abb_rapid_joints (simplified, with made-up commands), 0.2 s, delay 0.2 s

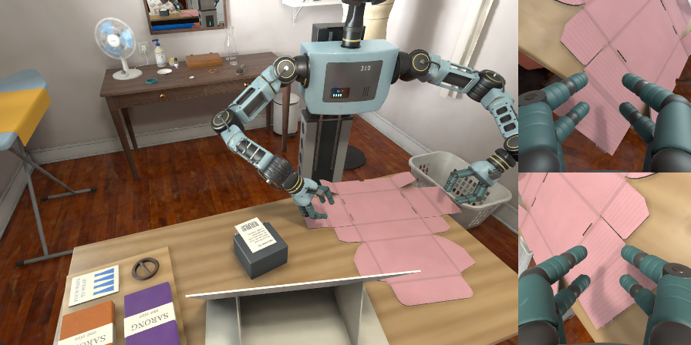R joints 30 53 -40 100 97 -73 74, 446 -159 854, -3 67 -74, 66 -54 -52, 34, tips 19 -25 132, 19 25 131, -19 25 131, -19 -25 131. L joints 31 76 -48 96 120 -67 54, 429 289 855, 3 -68 -74, -62 -59 52, 34, tips 18 26 131, 19 -25 131, -19 -25 131, -19 25 131. Torso joints 677. Base. Camera 1134 -413 1520, -80 6 -60, 9 100 -2
T_ROB_R: MoveAbsJ [29.8,53.4,-39.5,100.4,96.9,-72.6,73.6], v10, fine, tool0;
T_ROB_R: g_MoveTo 34.0;
T_ROB_R: Set_thumb [18.5,-25.5,131.5];
T_ROB_R: Set_index [18.6,24.7,130.6];
T_ROB_R: Set_middle [-18.6,25.2,130.8];
T_ROB_R: Set_ring [-18.6,-24.8,131.3];
T_ROB_L: MoveAbsJ [31.2,75.5,-47.8,95.7,119.8,-66.9,54.2], v10, fine, tool0;
T_ROB_L: g_MoveTo 34.4;
T_ROB_L: Set_thumb [18.3,25.5,131.3];
T_ROB_L: Set_index [18.6,-25.1,130.9];
T_ROB_L: Set_middle [-18.6,-25.4,130.9];
T_ROB_L: Set_ring [-18.6,25.1,131.2];
Set_torso [677.0];
Set_base [0.0,0.0,0.0];

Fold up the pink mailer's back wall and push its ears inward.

T_ROB_R: MoveAbsJ [33.8,49.9,-41.0,95.5,95.7,-74.4,87.8], v100, fine, tool0;
T_ROB_R: g_MoveTo 33.8;
T_ROB_R: Set_index [18.6,24.4,130.5];
T_ROB_R: Set_middle [-18.6,25.7,131.3];
T_ROB_R: Set_ring [-18.6,-25.2,131.0];
T_ROB_L: MoveAbsJ [35.5,70.9,-48.8,91.2,116.6,-70.1,70.7], v100, fine, tool0;
T_ROB_L: g_MoveTo 34.2;
T_ROB_L: Set_thumb [18.3,25.9,131.3];
T_ROB_L: Set_index [18.6,-24.9,130.8];
T_ROB_L: Set_middle [-18.6,-25.6,130.7];
T_ROB_L: Set_ring [-18.6,26.2,131.0];
Set_base [0.0,0.1,0.0];
